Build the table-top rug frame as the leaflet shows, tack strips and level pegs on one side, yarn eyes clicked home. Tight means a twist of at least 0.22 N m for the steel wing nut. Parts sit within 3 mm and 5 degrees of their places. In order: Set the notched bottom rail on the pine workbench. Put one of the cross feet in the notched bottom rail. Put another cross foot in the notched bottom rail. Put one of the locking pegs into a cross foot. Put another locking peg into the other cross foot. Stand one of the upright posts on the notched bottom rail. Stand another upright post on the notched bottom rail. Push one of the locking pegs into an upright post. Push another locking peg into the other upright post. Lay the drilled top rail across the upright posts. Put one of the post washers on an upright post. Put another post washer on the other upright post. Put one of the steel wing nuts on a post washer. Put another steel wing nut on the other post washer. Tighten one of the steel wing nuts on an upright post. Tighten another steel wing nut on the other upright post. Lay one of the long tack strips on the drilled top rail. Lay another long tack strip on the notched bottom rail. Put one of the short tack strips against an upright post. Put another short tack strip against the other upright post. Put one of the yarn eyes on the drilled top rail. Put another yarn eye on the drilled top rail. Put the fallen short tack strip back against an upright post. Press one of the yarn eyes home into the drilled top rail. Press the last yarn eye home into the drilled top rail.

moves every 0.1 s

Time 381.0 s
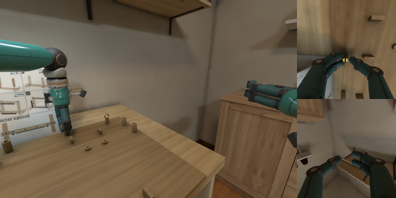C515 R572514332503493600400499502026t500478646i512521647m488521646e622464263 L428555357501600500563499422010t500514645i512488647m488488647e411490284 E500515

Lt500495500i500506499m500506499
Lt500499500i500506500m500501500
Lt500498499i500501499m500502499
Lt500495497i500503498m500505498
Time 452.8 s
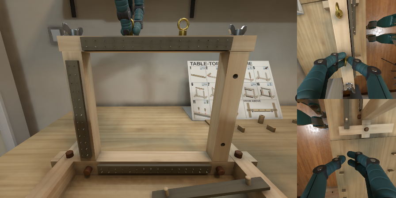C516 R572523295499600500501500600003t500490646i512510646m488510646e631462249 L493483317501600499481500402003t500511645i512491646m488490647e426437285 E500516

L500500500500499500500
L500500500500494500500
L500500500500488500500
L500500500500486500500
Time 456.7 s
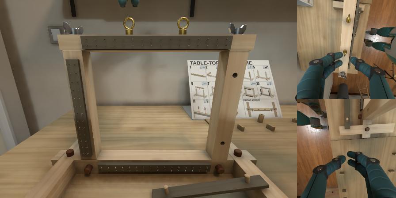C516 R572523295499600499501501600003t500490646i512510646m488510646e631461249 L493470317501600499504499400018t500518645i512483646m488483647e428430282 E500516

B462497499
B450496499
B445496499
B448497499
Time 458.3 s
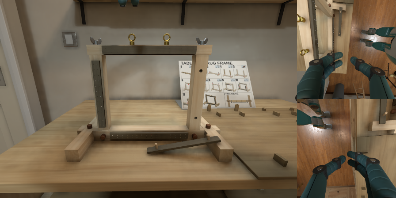C516 R572523295499600500501500600003t500490646i512510646m488510646e631461249 L493470317501600499504499400018t500518645i512483646m488483647e428430282 E500516

L507512502501500499500t500502500i500498500m500498500
L515527505501501498500t500507500i500493500m500493500
L522540508502501497500
L527546509503501495500
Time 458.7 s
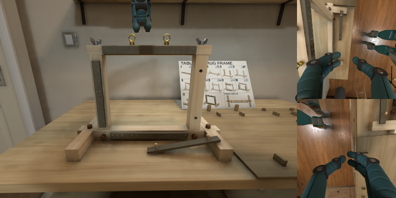C516 R572523295499600500501500600003t500490646i512510646m488510646e631461249 L500482319505600502503502400030t500524645i512477646m488477647e431435285 E500516

L528549509503501495500
L528550509503501495500e513524510
L528550509503501495500e514524509
L529549509503502495500e515526508
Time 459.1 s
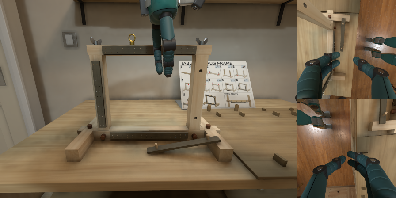C516 R572523296499600500501500600003t500490646i512510646m488510646e631461249 L513504323512599505501505400032t500525645i512476646m488476647e436446289 E500516

L528549509503502495500e517529507
L528549510503501495500e518529506
L528550509503501495500e519530505
L527550509503501495500e520532503
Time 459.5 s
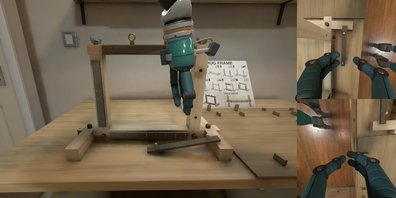C516 R572523295499600500501500600003t500490646i512510646m488510646e631461249 L525526327519598509499509400032t500525645i512476646m488476647e445459292 E500516

L524541508503501496500e518527500
L517535506502501497500e516523499
L510528504e510518499
L506518503e507511499
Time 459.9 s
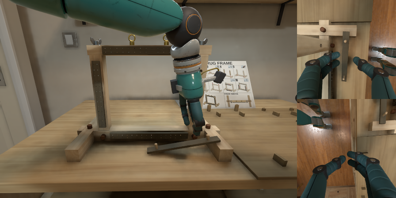C516 R572523295499600500501500600003t500490646i512510646m488510646e631462249 L532540330523597511499511401032t500525645i512476646m488476647e452470292 E500516

L503514501
L502510501
hold
hold
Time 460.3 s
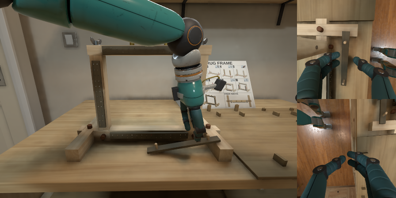C516 R572523295499600500501500600003t500490646i512510646m488510646e631461249 L533543330523597511499511401032t500525645i512476646m488476647e454472292 E500516

L500500500
hold
L500501500
L500503502
L501507503
L502510503
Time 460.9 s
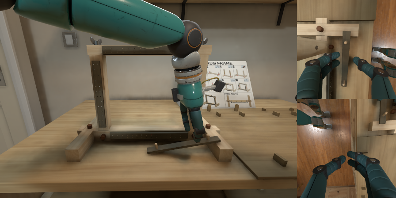C516 R572523295499600500501500600003t500490646i512510646m488510646e631461249 L533545331523597511499511401032t500525645i512476646m488476647e454473292 E500516

L503512502
L503512502
L502511502
L502509501
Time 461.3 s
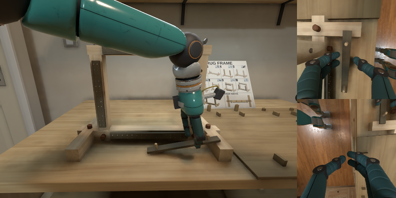C516 R572523295499600500501500600003t500490646i512510646m488510646e631461249 L534550332522597511499511401032t500525645i512476646m488476647e456477291 E500516

L502507500
L501505501
L501503501
L501502500
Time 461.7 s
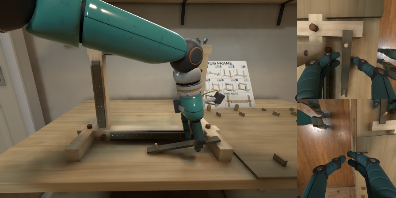C516 R572523295499600500501500600003t500490646i512510646m488510646e631461249 L535552332523597511499511401032t500525645i512476646m488476647e458479291 E500516

hold
hold
hold
L500499500498500500500t500495500i500504500m500506500
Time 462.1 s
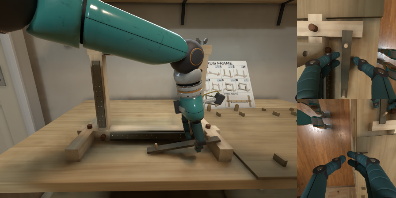C516 R572523295499600500501500600003t500490646i512510646m488510646e631461249 L535553332523597510499511401032t500525645i512476646m488476647e458479290 E500516

L500499501496501499500
L500500501496501499500t500495500i500504500m500506500
L500501500497501500500t500495500i500504500m500506499
Lt500495500i500504500m500506499
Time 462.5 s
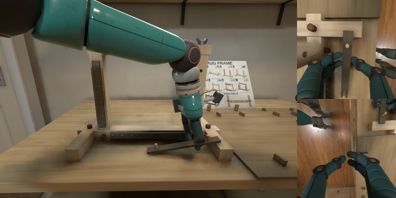C516 R572523295499600500501500600003t500490646i512510646m488510646e631461249 L535553332523597505497506400020t500519646i512481646m488482647e459480290 E500516

L500500500499500500500t500501500i500504500m500501500
Lt500501500i500505500
Lt500495499i500501500m500503499
Lt500489497i500503499m500507498
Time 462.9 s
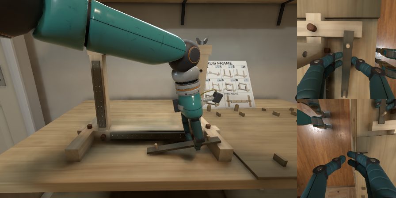C516 R572523295499600500501500600003t500490646i512510646m488510646e631461249 L535553332523597504498505400020t500520646i512483647m488483647e460480290 E500516

L500500500t500485494i500507497m500510496
L500499501i500509496m500511496
L500497501t500487495i500510496m500512496
L500494500
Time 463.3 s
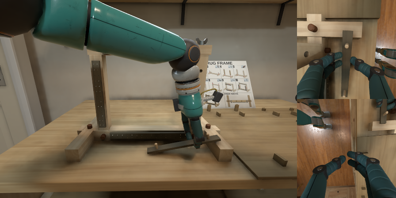C516 R572523295499600500501500600003t500490646i512510646m488510646e631461249 L535552332523597505498505400017t500517645i512483646m488483647e460480290 E500516

L499493499
L499490497
L500488496
L500485493e495486502
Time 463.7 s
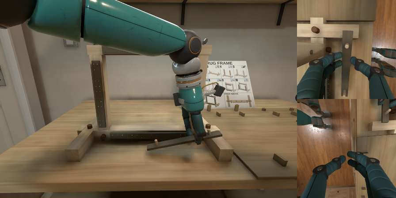C516 R572523295499600500501500600003t500490646i512510646m488510646e631461249 L535547331523597505498505400017t500517645i512483646m488483647e458477291 E500516

L500483491e494485503
L500482490
L500485489
L500490494
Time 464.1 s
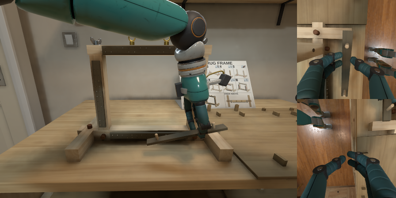C516 R572523295499600500501500600003t500490646i512510646m488510646e631461249 L535541327523597505498505400017t500517645i512483646m488483647e455472292 E500516

L500497498
hold
hold
R491500504500501508500t500492499i500508500m500508500 L493493499499499492500
R481499509499501518500t500484499i500515500m500515500 L484486497498499483500
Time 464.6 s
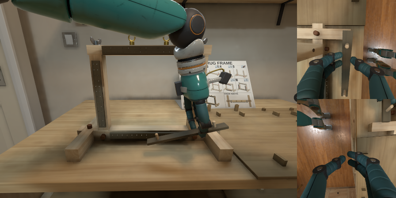C516 R570523296494600500501500600006t500488646i512511646m488511646e631462249 L534539326528596504498505400017t500517645i512483646m488483647e450471292 E500516

R472499512498502526500t500486500 L476480495497498474500
R466500514498503531500 L473476494495498468500
R463500516498503533500 L472473494495498466500e425528482
R463499516499503534500 L472473494496498466500e434533475
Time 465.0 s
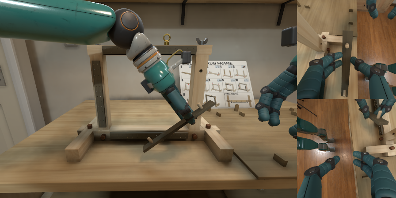C516 R555522302453588498504505600033t500475646i512524646m488524646e633467248 L524528324566576501503499400017t500517645i512483646m488483647e419480289 E500516

R463500516499503534500i500501500 L473473493496498466500
R463501515498503534500 L473475493495498466500
R462501516498503534500 L474475493495498466500
R462502516499503533500 L475476493496498467500
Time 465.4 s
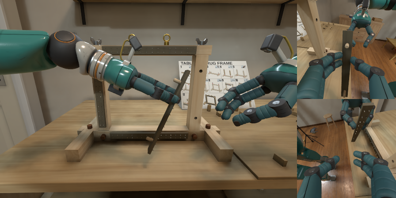C516 R538521309416554499505510599034t500474646i512525646m488525646e631483249 L513515321594535500504491400017t500517645i512483646m488483647e399499274 E500516

R461502515499503533500 L479479495497498471500
R462501514498503533500e471572501 L484483496497499477500
R467501512498503528500e464571497 L492491498498500487500
R474501510499503522500e464558495
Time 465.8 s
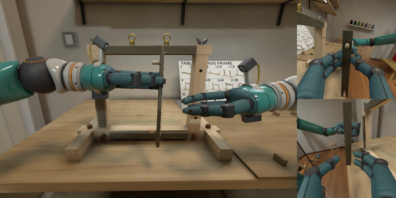C516 R522520316401510502504515599034t500474646i512525646m488525646e619512250 L505508319600503502503486401017t500517645i512483646m488483647e397515263 E500516

R485500506500502512500e477533496 L500499500500500499500
hold
hold
R501500499500500500500
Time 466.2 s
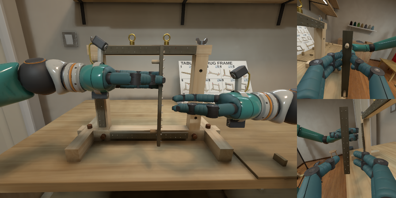C516 R519520317400499504504515599034t500474646i512525646m488525646e613520249 L505507319600502502503486401017t500517645i512483646m488483647e397515263 E500516

R499500499
R495500500
R491500500500499500500
R488500500
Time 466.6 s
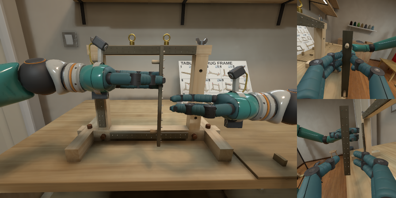C516 R517520317400499504503515599034t500474646i512525646m488525646e612521250 L505507319600502502503486401017t500517645i512483646m488483647e397516263 E500516

R487500500
R487500499
R487500499
R489500500
